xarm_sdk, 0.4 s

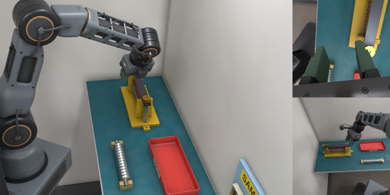R 417 -214 225, 28 37 -89, 76 -65 -3, 44. Camera -534 -579 898, 76 24 -60, 35 -94 6
arm.set_servo_cartesian([417.4, -214.1, 225.4, -177.7, -27.5, 48.6])
arm.set_gripper_position(402)

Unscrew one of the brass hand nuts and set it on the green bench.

arm.set_servo_cartesian([437.0, -260.0, 189.2, -179.3, -4.2, 45.9])
